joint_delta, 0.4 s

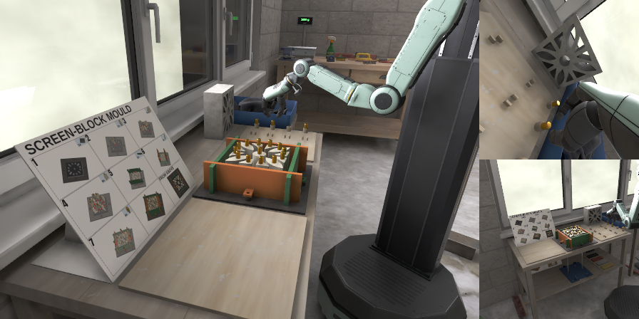R joints 78 12 97 -1 -67 -32, 191 -583 82, -30 -22 -93, 59 -80 0, 13, tips 19 34 149, 21 79 151, 8 53 89, -13 48 80. Torso joints 663. Base. Camera 1216 416 466, -59 -71 -40, -77 63 2

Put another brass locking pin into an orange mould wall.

R500493463499545501492t500505500i500493500m500500500r500500500 B500500500
